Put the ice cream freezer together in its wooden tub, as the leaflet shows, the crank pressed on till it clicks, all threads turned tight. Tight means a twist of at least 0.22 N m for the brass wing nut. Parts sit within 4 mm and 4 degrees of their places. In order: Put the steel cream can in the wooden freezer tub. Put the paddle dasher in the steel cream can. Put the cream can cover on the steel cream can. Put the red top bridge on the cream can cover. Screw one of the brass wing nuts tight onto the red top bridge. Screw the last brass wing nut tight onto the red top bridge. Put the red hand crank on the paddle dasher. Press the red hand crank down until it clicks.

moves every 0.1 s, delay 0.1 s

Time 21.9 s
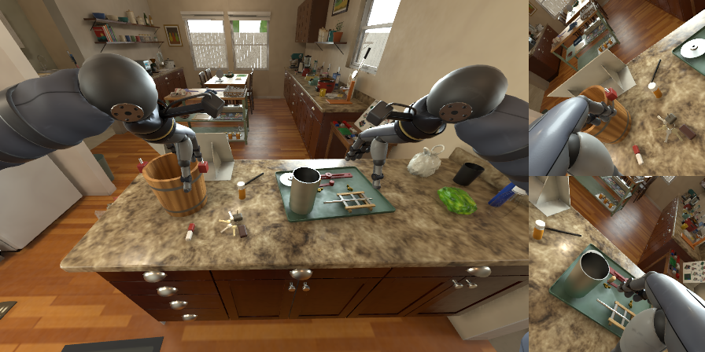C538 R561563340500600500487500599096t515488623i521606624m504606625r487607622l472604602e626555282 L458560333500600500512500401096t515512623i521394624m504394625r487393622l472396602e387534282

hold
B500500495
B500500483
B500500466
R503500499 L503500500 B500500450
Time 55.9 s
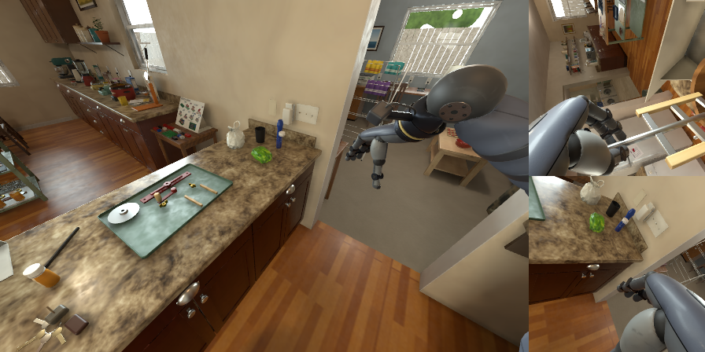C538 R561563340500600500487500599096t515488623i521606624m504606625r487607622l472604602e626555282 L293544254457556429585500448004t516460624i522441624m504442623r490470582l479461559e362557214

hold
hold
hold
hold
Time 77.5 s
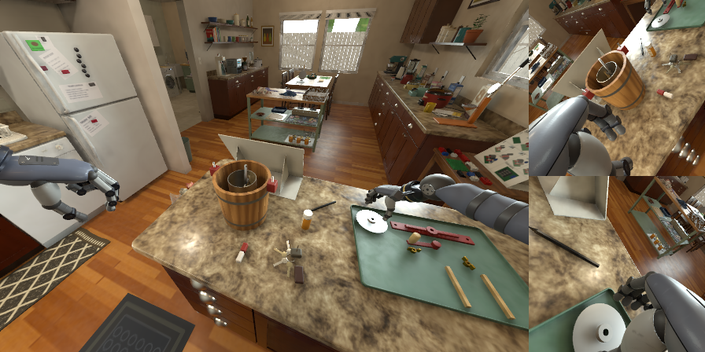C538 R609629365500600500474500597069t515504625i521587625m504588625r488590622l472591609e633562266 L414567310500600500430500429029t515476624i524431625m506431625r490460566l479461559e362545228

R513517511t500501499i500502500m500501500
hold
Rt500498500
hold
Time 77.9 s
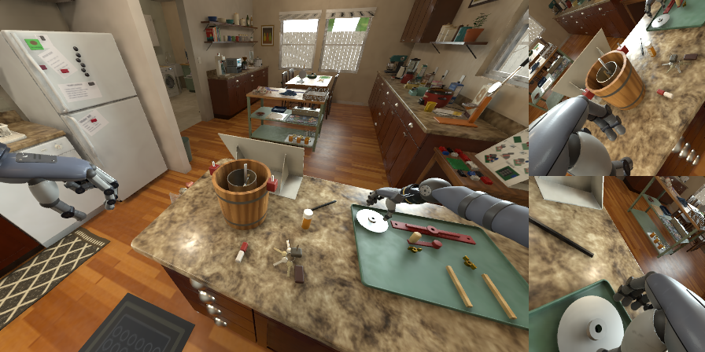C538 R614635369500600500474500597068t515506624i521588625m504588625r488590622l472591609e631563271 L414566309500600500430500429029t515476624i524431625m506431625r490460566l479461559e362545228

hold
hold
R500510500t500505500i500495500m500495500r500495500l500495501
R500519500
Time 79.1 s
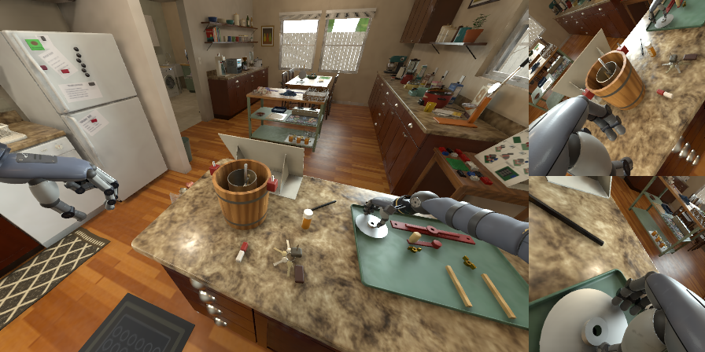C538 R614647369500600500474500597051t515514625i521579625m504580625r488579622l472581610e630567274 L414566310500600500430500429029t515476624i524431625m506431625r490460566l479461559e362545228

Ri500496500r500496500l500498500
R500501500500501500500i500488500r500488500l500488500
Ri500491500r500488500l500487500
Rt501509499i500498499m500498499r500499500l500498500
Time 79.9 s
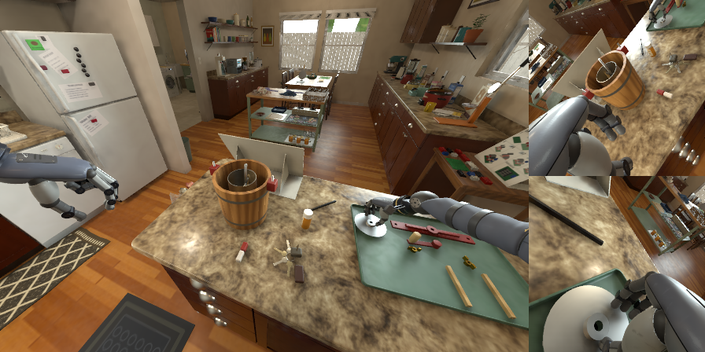C538 R614647369500600500475500597039t515521624i521573625m504577625r488573622l472575609e630567274 L414566310500600500430500429029t515476624i524431625m506431625r490460566l479461559e362545228

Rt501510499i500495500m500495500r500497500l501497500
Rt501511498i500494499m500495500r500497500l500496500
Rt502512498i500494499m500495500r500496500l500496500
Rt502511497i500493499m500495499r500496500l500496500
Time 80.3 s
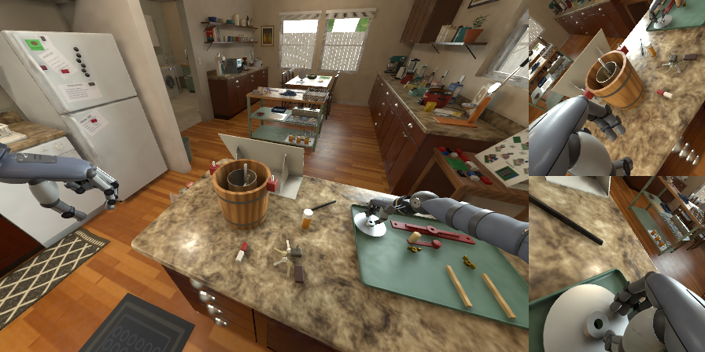C538 R614647369500600500475500597024t514530623i521567624m504571625r488569622l472571609e629567274 L414566310500600500430500429029t515476624i524431625m506431625r490460566l479461559e362545228

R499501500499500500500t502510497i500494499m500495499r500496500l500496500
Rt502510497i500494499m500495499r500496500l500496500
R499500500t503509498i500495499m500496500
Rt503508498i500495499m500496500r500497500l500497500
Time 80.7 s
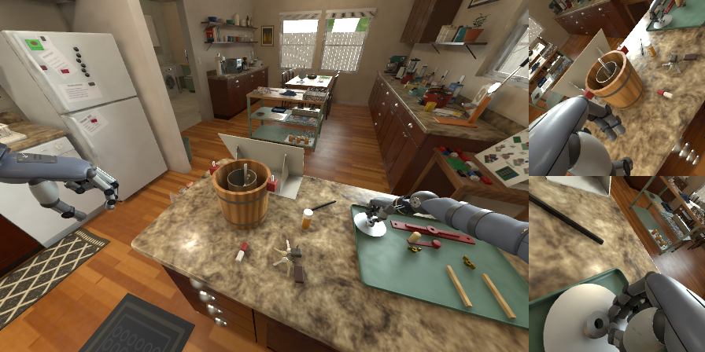C538 R614648369500600500475500597008t514539620i521560623m504565623r488564622l472566609e629567274 L414566310500600500430500429029t515476624i524431625m506431625r490460566l479461559e362545228

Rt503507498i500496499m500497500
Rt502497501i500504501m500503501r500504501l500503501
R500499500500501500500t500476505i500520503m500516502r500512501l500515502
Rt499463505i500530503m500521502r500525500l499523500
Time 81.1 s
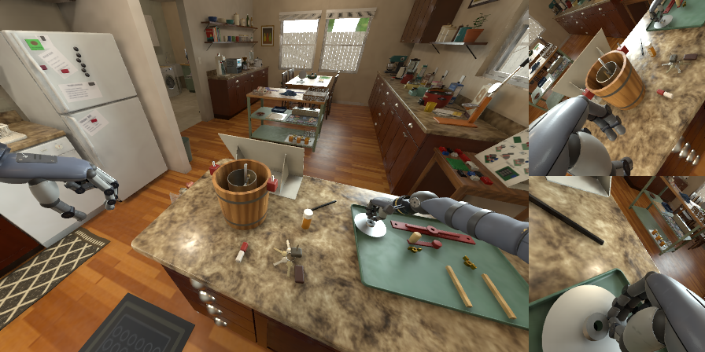C538 R613647369500600499475501597003t516543620i521559623m504564624r488564622l472566610e629567274 L414566310500600500430500429029t515476624i524431625m506431625r490460566l479461559e362545228

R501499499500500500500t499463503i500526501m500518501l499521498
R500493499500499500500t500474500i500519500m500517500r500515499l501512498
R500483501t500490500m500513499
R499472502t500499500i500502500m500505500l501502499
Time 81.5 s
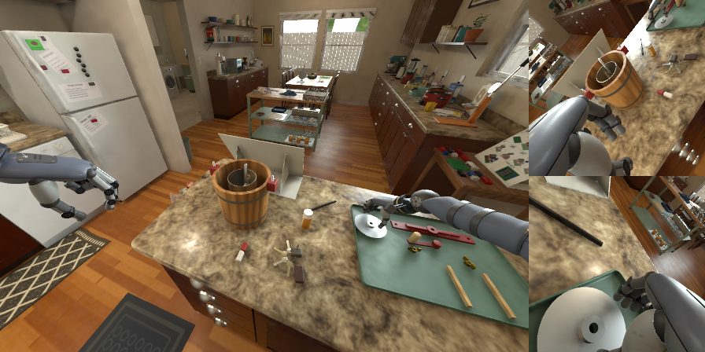C538 R613645369500600499475500597070t515503624i521590625m504588625r488588622l472590609e630567274 L414566310500600500430500429029t515476624i524431625m506431625r490460566l479461559e362545228

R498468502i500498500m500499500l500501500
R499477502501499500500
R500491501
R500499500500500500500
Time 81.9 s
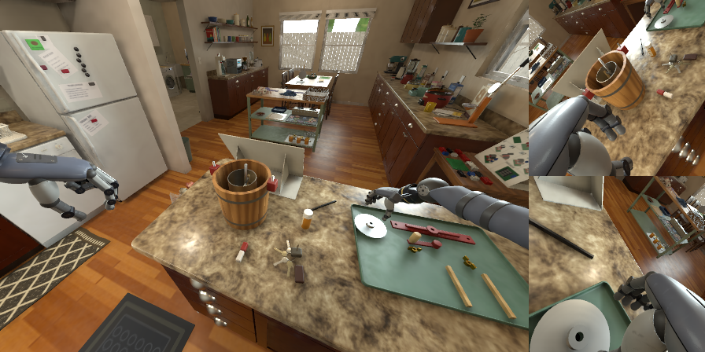C538 R613634370500600501474499597070t515504624i521589625m504589625r488589622l472591608e631564272 L414566310500600500430500429029t515476624i524431625m506431625r490460566l479461559e362545228

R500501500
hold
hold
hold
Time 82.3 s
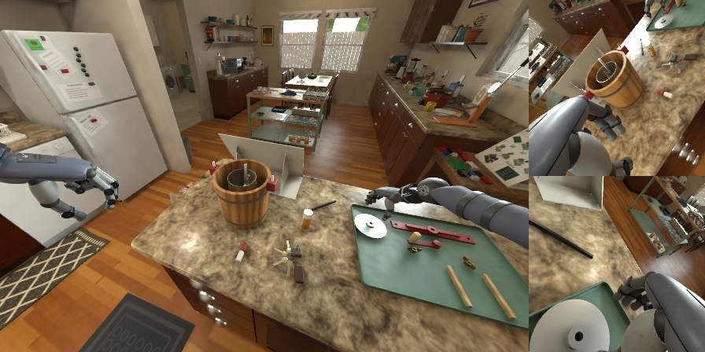C538 R613635370500600500474500597070t515504624i521589625m504589625r488589622l472591609e631564271 L414566310500600500430500429029t515476624i524431625m506431625r490460566l479461559e362545228

R496500493500493500500
R492500486500486500500
R490500483500483500500
R490499484500484500500
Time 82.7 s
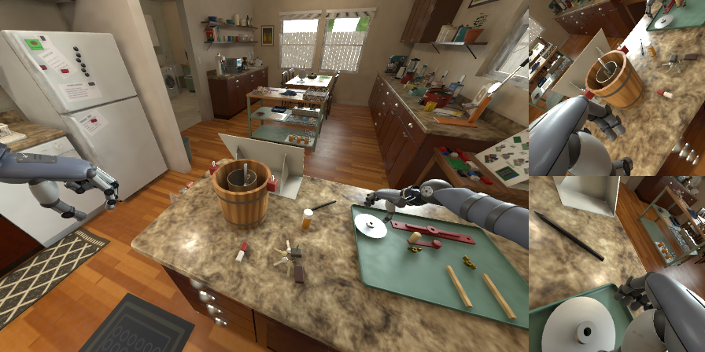C538 R611635366500600500462500592070t515504624i521589625m504589625r488589622l472591609e632564270 L414566310500600500430500429029t515476624i524431625m506431625r490460566l479461559e362545228

R494499489500490500500
R498500497500496500500
R500500500
hold
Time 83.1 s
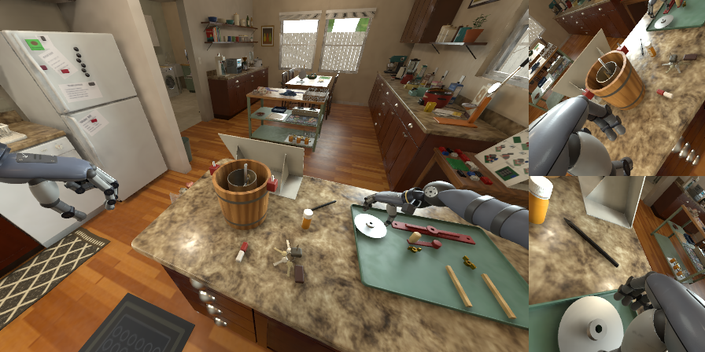C538 R609635363500600501450500587070t515504624i521589625m504589625r488589622l472591609e633563268 L414566310500600500430500429029t515476624i524431625m506431625r490460566l479461559e362545228

R500501500t500505500i500495500m500496500r500497500l500495501
R500510500499500500500t500506500m500495500r500496500l500494501
R500519499t500506500i500495500m500495500r500496500l500494500
R500523500t500505500i500495500m500495500r500496500l500496500
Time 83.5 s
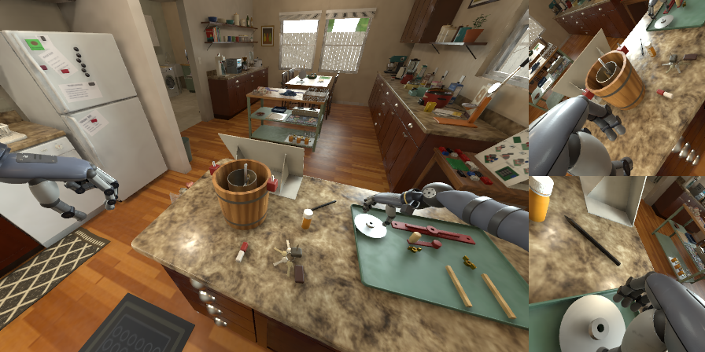C538 R609637363500600500450501587061t515509624i521585625m504585625r488586622l472586610e632564268 L414566310500600500430500429029t515476624i524431625m506431625r490460566l479461559e362545228

R501523500t500502500i500499500m500499500r500495500
R501520499t500509500i500495500m500498500
R500514499t500503500i500498500e498502504
R500507500t501510500i500494500m500496500e498499505
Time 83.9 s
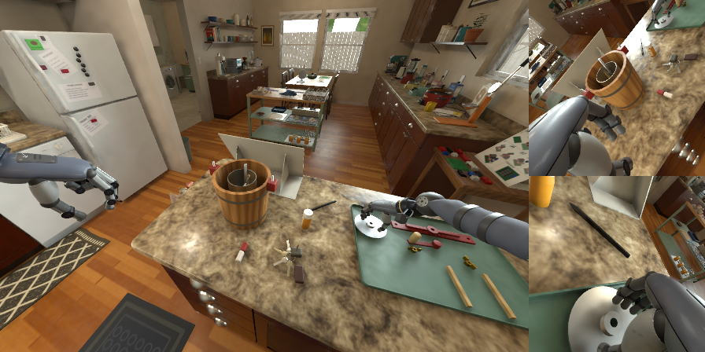C538 R609647362500600499450501587052t515515624i521580625m504583625r488581622l472583609e631567270 L414566310500600500430500429029t515476624i524431625m506431625r490460566l479461559e362545228

Rt500497500i500501500m500498500e499499503
hold
hold
Rt500503500i500496500m500496500r500496500l500497500
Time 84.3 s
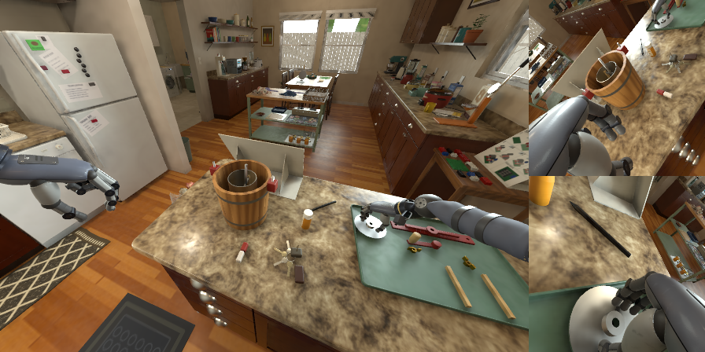C538 R609648363500600500450500587050t515515624i521579625m504580625r488581622l472583609e631567271 L414567310500600500430500429029t515476624i524431625m506431625r490460566l479461559e362545228

R500503500499501500500t500512500i500488500m500488500r500488500l500489500
Rr500488500
R501504499t500511500i500488500m500488500r500487499l500489500
Rt500510500i500489500m500490500r500494500l500489500
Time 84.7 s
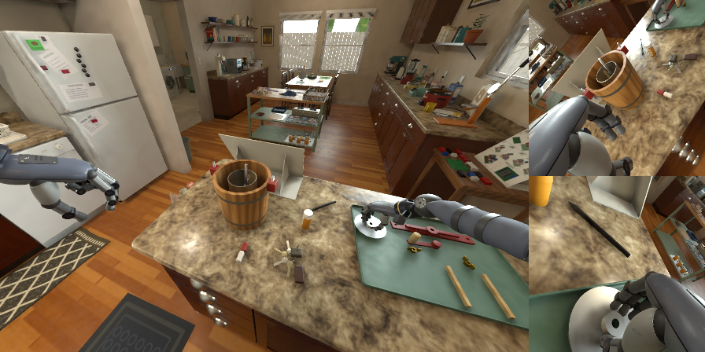C538 R609648363500600500451500587031t515524624i521570625m504569625r488570622l472573610e631567272 L414567310500600500430500429029t515476624i524431625m506431625r490460566l479461559e362545228

R501504499t500509500i500495500m500495500r500494500l500495500
Rt500500499i500499499m500499499r500495500l501494500
Rt501508497i500495498m500498498
Rt501516495i499490497m500495498
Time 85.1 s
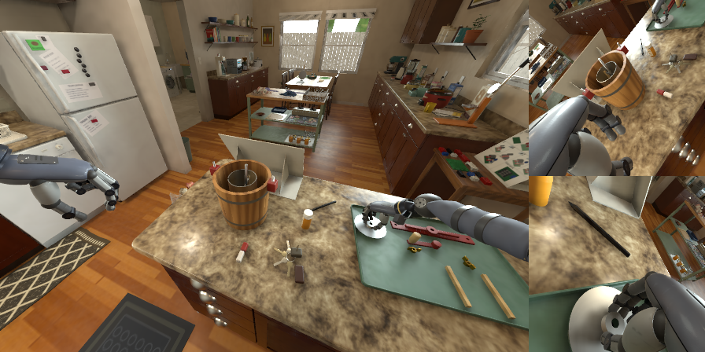C538 R609648363500600499451500587025t515526625i521566626m504566626r488562622l472564610e631567272 L414567310500600500430500429029t515476624i524431625m506431625r490460566l478461559e362545228

Rt502522493i499488497m500493498
R501502499
R501495499t501522494i500488497m500493498r500499500l500499500
R500485500i500487496m500492497
R497470501t501517495i500489497
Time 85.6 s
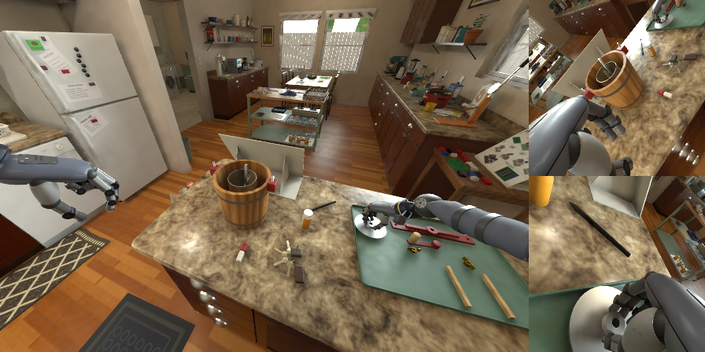C538 R609647362500600499451501587023t516528624i521565625m504566625r488560622l473562610e631567271 L414567310500600500430500429029t515476624i524431625m506431625r490460566l479461559e362545228

R493459502t501513496i499490497m501493497r500499500
R485454504t501516495i499489497m501492498
R477454505t501519494
R469456508500501500500t502522493i499488496m500492497
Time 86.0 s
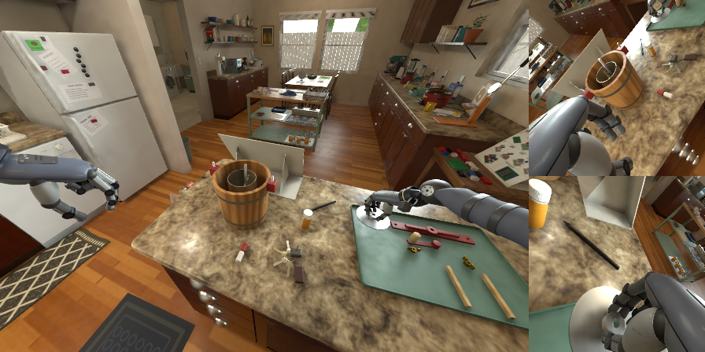C538 R606632363500600499451501587023t515527624i521565625m504566625r488559622l473561610e632563269 L414567310500600500430500429029t515476624i524431625m506431625r490460566l479461559e362545228

R462458511
R456461512t502521493
R454465512500501500500
R452468513e487495527
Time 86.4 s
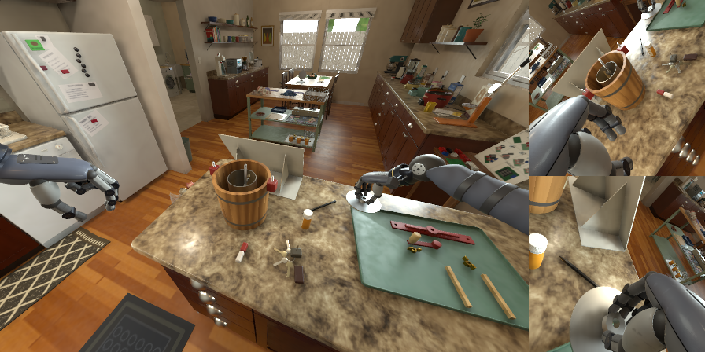C538 R590613367500600499452501588022t515528624i521564625m503566625r488559622l473561610e630561273 L414567310500600500430500429029t515476624i524431625m506431625r490460566l479461559e362545228

R450470513500501501500e484493530
R449473513e481492532
R448475514500501500500
R447477514
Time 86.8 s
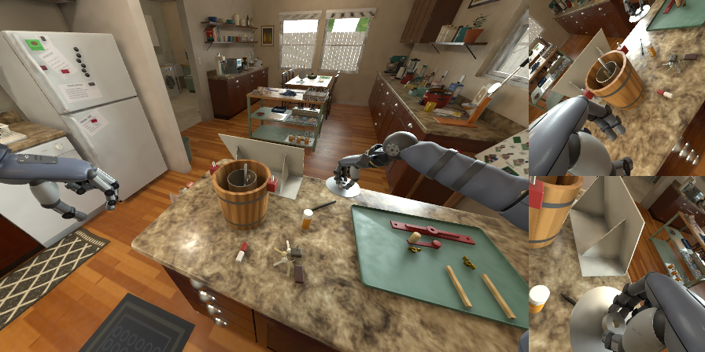C538 R569600373500600499454501589022t515528624i521565625m503566625r488559622l473561610e624558285 L414567310500600500430500429029t515476624i524431625m506431625r490460566l479461559e362545228

R446478514500501500500
R446479514
R446480514501501500500
R446481514e463488529
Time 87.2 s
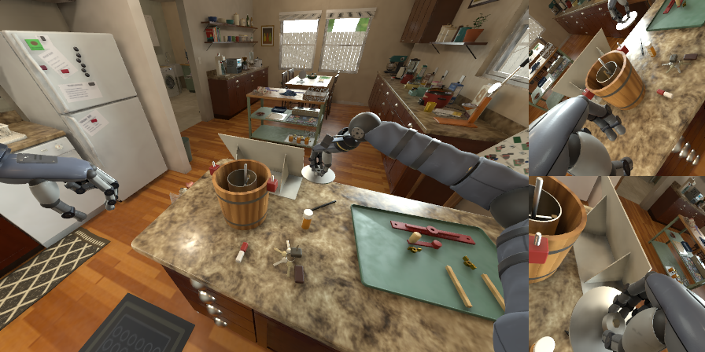C538 R545591379500600499455501589022t515528624i521565625m503566625r488559622l473561610e611555300 L414566310500600500430500429029t515476624i524431625m506431625r490460566l479461559e362545228

R445483514500501500500e457487529
R445484514e456488525
R445485514500501500500
R445484514
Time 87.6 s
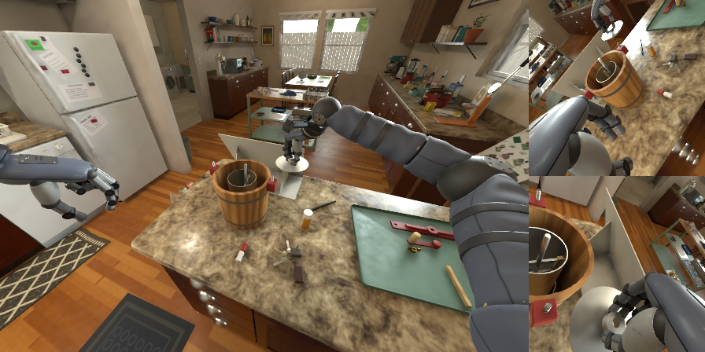C538 R522584385500600499456501590022t515528624i521565625m503566625r488559622l473561610e593550313 L414567309500600500430500429029t515476624i524431625m506431625r490460566l479461559e362545228

R445486514501501500500
R451488512
R460491509
R478495505
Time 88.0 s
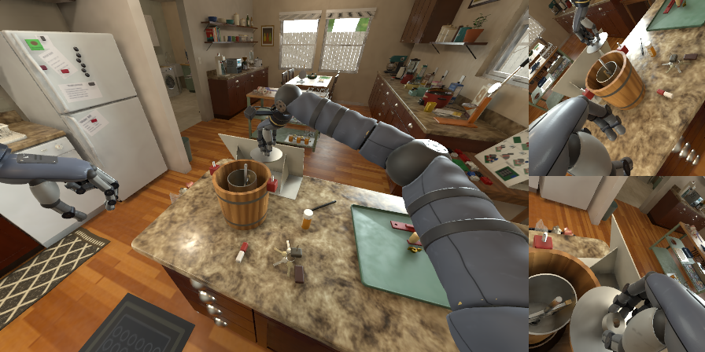C538 R499578391500600499457501590022t515528624i521565625m503566625r488559622l473561610e570546320 L414567310500600500430500429029t515476624i524431625m506431625r490460566l479461559e362545228

R494498502
hold
hold
hold
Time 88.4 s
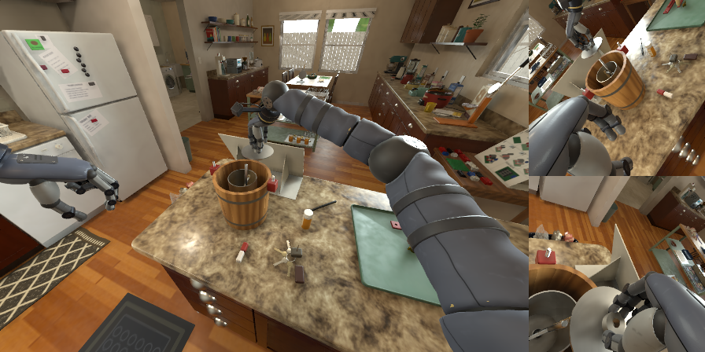C538 R493577393500600499457501590022t515528624i521565625m503566625r488559622l473561610e564545321 L414567310500600500430500429029t515476624i524431625m506431625r490460566l479461559e362545228

hold
hold
R499499500
hold
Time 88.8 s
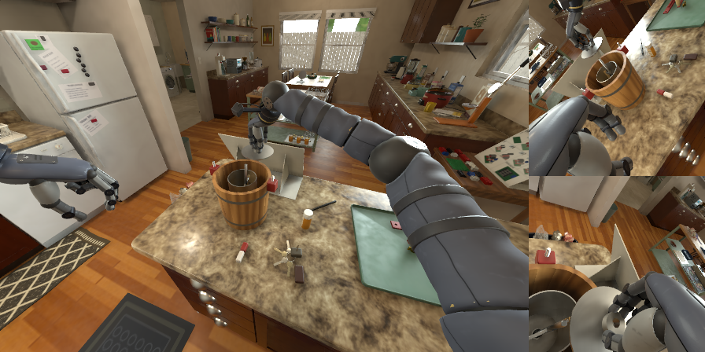C538 R493577393500600500457500590022t515528624i521565625m503566625r488559622l473561610e564545321 L414567310500600500430500429029t515476624i524431625m506431625r490460566l479461559e362545228

hold
Rt501520494m501491497
hold
R498500496
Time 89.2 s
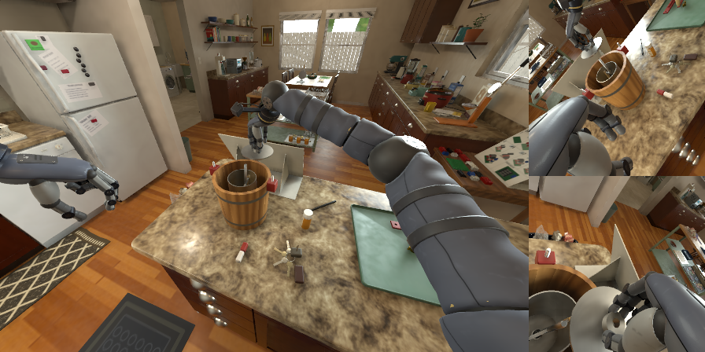C538 R492576393500600499457500590022t515528624i521565625m503566625r488559622l473561610e564545321 L414567310500600500430500429029t515476624i524431625m506431625r490460566l479461559e362545228

R493500491e501495499
R488500487500501500500
R484500483501501500500
R483502481
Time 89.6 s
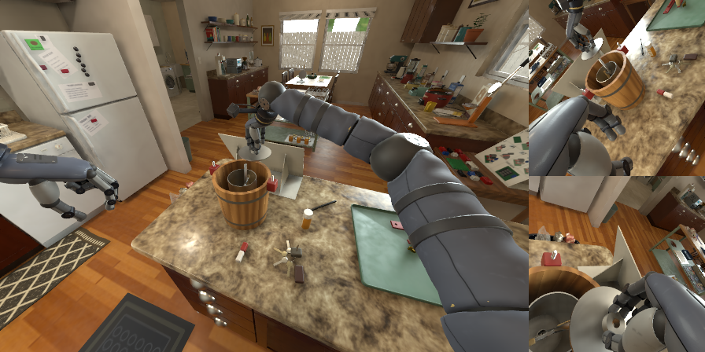C538 R490576390500600500458500591022t514528624i521564625m504566626r488559622l473561610e564544321 L414566309500600500430500429029t515476624i524431625m506431625r490460566l479461559e362545228

R484503483
R488504487
R493504492
R498506497
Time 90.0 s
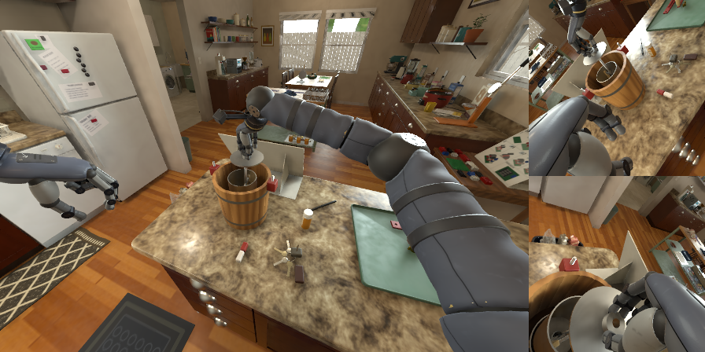C538 R483578383500600501458499591022t514528624i521564625m504566626r488559622l473561610e563544321 L414566310500600500430500429029t515476624i524431625m506431625r490460566l479461559e362545228

R500509499
R500510500
R500509500
R500509500
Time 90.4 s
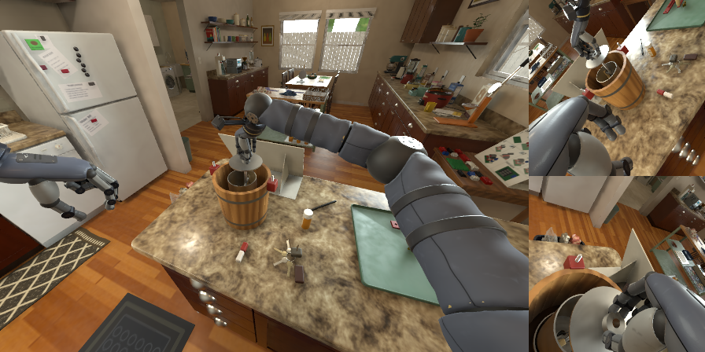C538 R482581382500600500458500591022t514528624i521564625m504566626r488559622l473561610e563546321 L414566310500600500430500429029t515476624i524431625m506431625r490460566l479461559e362545228

R501510500
R500508499
hold
R500500499501500500500
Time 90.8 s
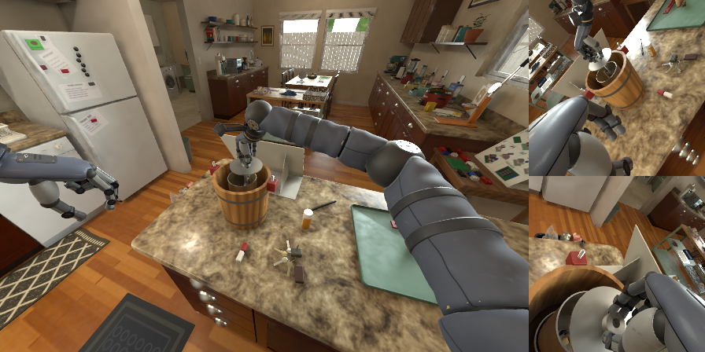C538 R482585382500600500458500591022t514528624i521564625m504566626r488559622l473561610e563548321 L414566310500600500430500429029t515476624i524431625m506431625r490460566l479461559e362545228

hold
hold
R498503501t503520493m501490496
R495508502
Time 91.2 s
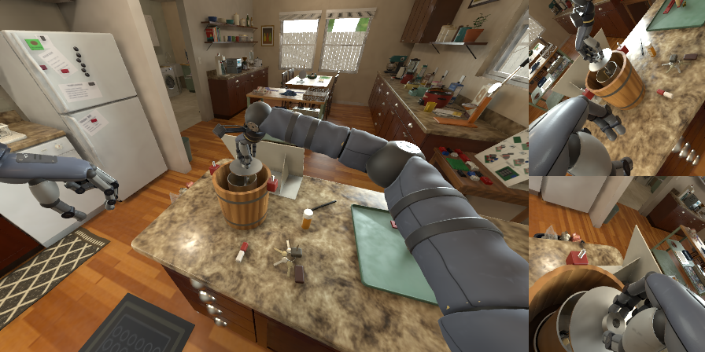C538 R482586382500600501458499591022t514528624i521564625m504566626r488559622l473561610e564548321 L414566310500600500430500429029t515476624i524431625m506431625r490460566l479461559e362545228

R492511502
R491513502
R492515502
R494515500
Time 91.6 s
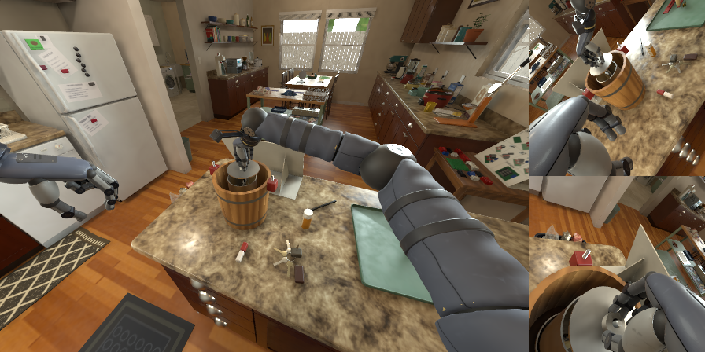C538 R479590383500600501458499591022t515528624i521564625m504566625r488559622l473561610e561550322 L414566310500600500430500429029t515476624i524431625m506431625r490460566l479461559e362545228

R497513500e498502500
R500511500e501504500
R501509500e501504500
R501508500
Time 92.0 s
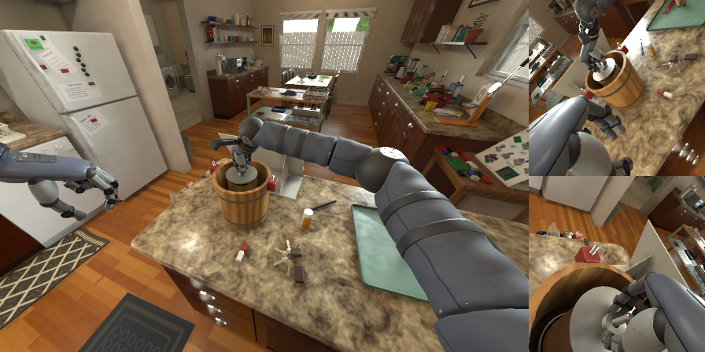C538 R478596383500600501458499591022t515528624i521564625m504566625r488559622l473561610e559553322 L414566310500600500430500429029t515476624i524431625m506431625r490460566l479461559e362545228

R501507500
R500503500
R500502499
hold
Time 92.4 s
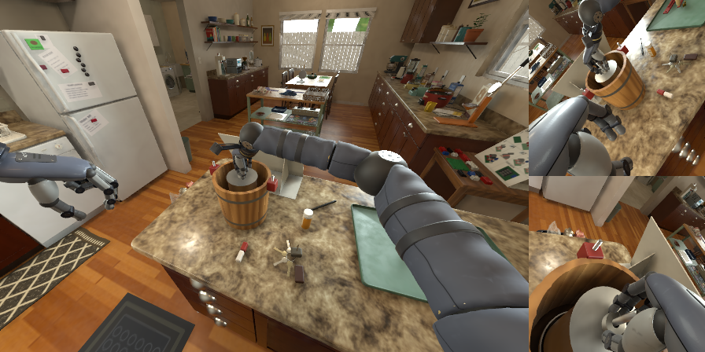C538 R478599383500600501458499591022t515528624i521564625m504566625r488559622l473561610e560554322 L414566310500600500430500429029t515476624i524431625m506431625r490460566l479461559e362545228

hold
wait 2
R500500500500501500500t501515496i499491497m500493497
Rt500505499i500497499m500498499
Rt500499500i500501500m500501500r500501500l500501500
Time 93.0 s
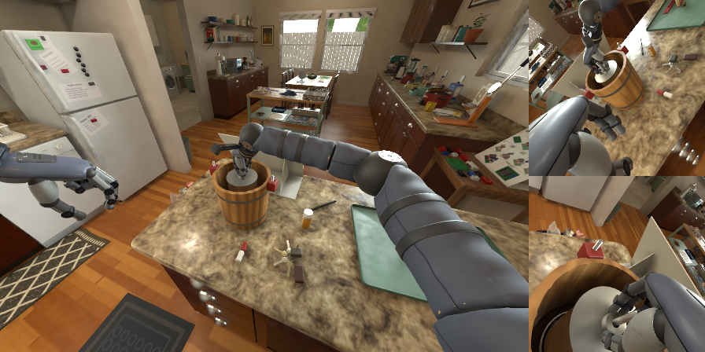C538 R478599383500600501459499591022t515528624i521564625m504566625r488559622l473561610e559554322 L414566310500600500430500429029t515476624i524431625m506431625r490460566l479461559e362545228

R500499500t500498500i500502500m500502500r500503500l500503500
R500491500t500497500i500503500m500503500r500504500l500504500
R501482500t500496500i500504500m500504500r500505500l500505500
R501474500t500489500i500512500m500511500r500513500l500513501
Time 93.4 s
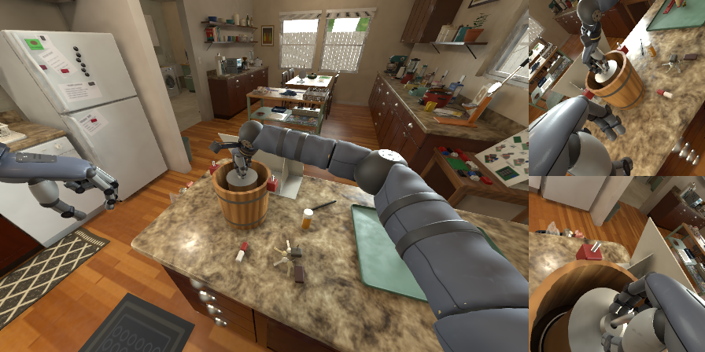C538 R478596383500600501459499591028t515525624i521567625m504569625r488562622l473564610e559553322 L414566310500600500430500429029t515476624i524431625m506431625r490460566l479461559e362545228

R505470499t500482500i500519500m500517500r500519501l498524500
R518471497500501500500t500485500m500515500l499520499
R534477495500503500500i500509500r500513500l501512498
R548487493500504500500r500508499e543492493
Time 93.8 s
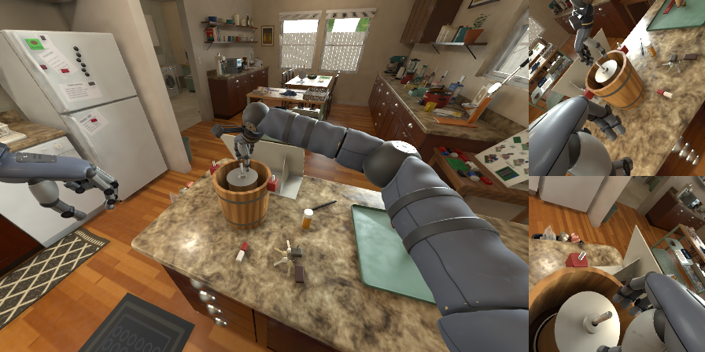C538 R483585382500600502460499592063t515508624i521586625m504585625r488581622l471587610e563548321 L414566310500600500430500429029t515476624i524431625m506431625r490460566l479461559e362545228

R556497492499504500500l500503499e550497489
R559505492499505500500e551504486
R559509491499505500500e549505483
R557511491499506500500
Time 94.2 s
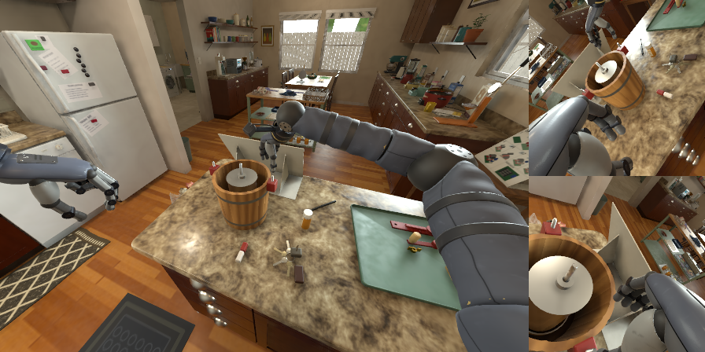C538 R507585379500600502467498594066t515506624i521587625m504587625r488587622l473587610e582548317 L414567310500600500430500429029t515476624i524431625m506431625r490460566l479461559e362545228

R557512491499506500500
R557513492500506500500
R558514492500506500500
R557516491499507500500e536505471
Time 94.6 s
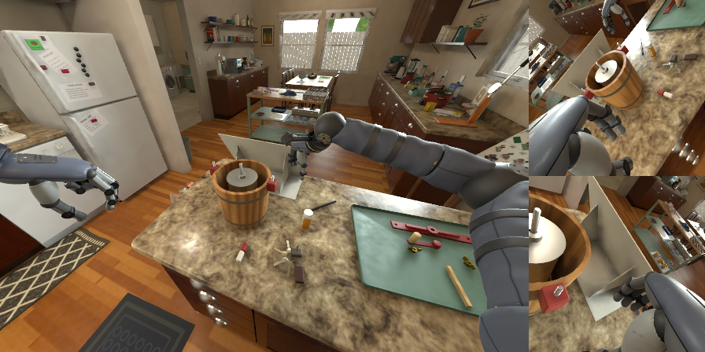C538 R532590375499600502476498597066t515506624i521587625m504587625r488587621l473587610e603551307 L414566310500600500430500429029t515476624i524431625m506431625r490460566l479461559e362545228

R557516492499507499500
R556516492500507499500
R556517491500507500500
R556517492499507500500
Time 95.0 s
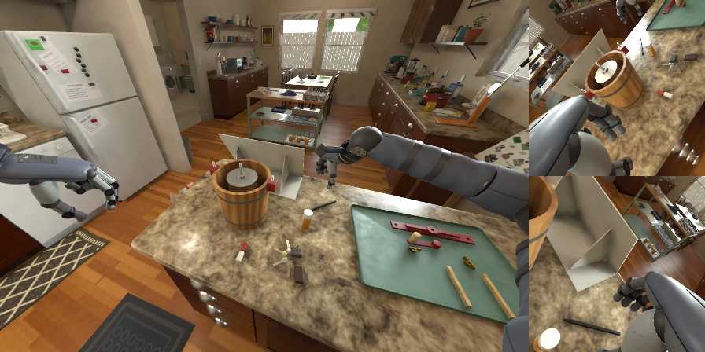C538 R556597372500600501486499599066t515506624i521587625m504587625r488587621l473587610e618554294 L414566310500600500430500429029t515476624i524431625m506431625r490460566l479461559e362545228

R557518492499507500500
R556518492500507500500
R556519492500507500500
R556519492500507500500
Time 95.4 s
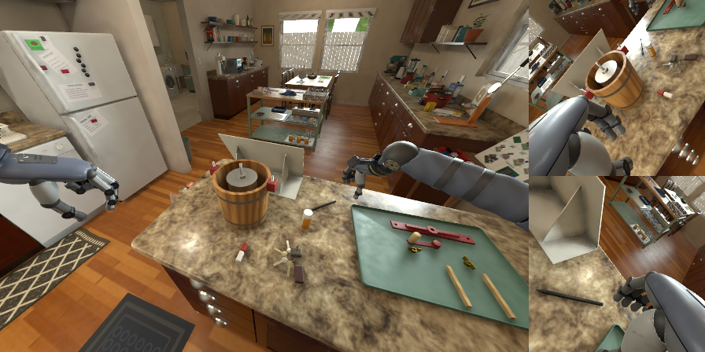C538 R581605368500600501496499600066t515506624i521587625m504587625r488587621l473587610e628557279 L414566310500600500430500429029t515476624i524431625m506431625r490460566l479461559e362545228

R556519491500507500500
R555519491500507500500
R555520492500507500500
R556520492500507499500
